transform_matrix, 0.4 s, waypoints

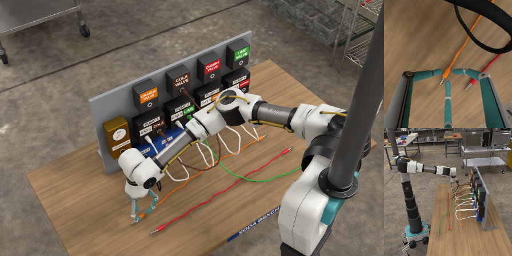R 582 69 36, 0 0 -100, -99 15 0, 32, tips 0 -23 199, 19 11 200, -19 11 200. Base. Camera -151 703 1492, 42 -54 -73, -80 -60 -1
matrix: -0.149 -0.989 0.003 0.582 -0.989 0.149 0.000 0.069 0.000 -0.003 -1.000 0.036; gripper: 0.032; thumb: 0.000 -0.023 0.199; index: 0.019 0.011 0.200; middle: -0.019 0.011 0.200
base: 0.000 0.000 0.000

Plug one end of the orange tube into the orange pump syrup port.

matrix: -0.154 -0.988 -0.002 0.582 -0.988 0.154 0.000 0.070 0.000 0.003 -1.000 0.012; gripper: 0.023; thumb: 0.000 -0.019 0.198; index: 0.014 0.008 0.198; middle: -0.013 0.008 0.198
